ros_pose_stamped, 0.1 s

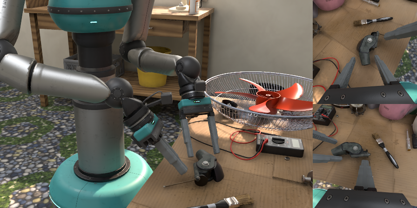R 402 78 39, 41 51 -76, 79 -62 1, 0. L 347 173 34, 59 -11 -80, -19 -98 0, 60. Camera 981 -267 460, -84 40 -36, 43 90 0
right_pose: {position: {x: 0.4018, y: 0.0776, z: 0.0393}, orientation: {x: -0.842, y: -0.412, z: -0.316, w: 0.148}}
right_gripper: {position: 0.0000}
left_pose: {position: {x: 0.3474, y: 0.1734, z: 0.0342}, orientation: {x: 0.945, y: -0.089, z: 0.314, w: 0.029}}
left_gripper: {position: 0.0600}

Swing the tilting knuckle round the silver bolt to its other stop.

right_pose: {position: {x: 0.4047, y: 0.0849, z: 0.0293}, orientation: {x: -0.829, y: -0.438, z: -0.311, w: 0.158}}
left_pose: {position: {x: 0.3545, y: 0.1721, z: 0.0232}, orientation: {x: 0.945, y: -0.089, z: 0.314, w: 0.029}}
